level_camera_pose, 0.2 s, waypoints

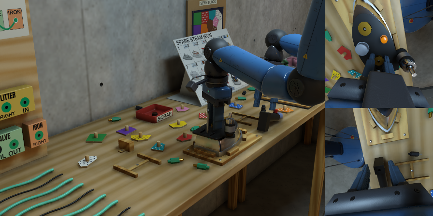R 342 441 1285, -17 96 -20, -76 0 65, 48. L 152 442 1124, 0 100 0, 33 0 -94, 23. Base. Camera 536, -1 33 95, 100 2 0
R586610571483596480424500565048 L538611531500600500533500406023 B500500500

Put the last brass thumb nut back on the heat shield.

L538611531500600500485500401016
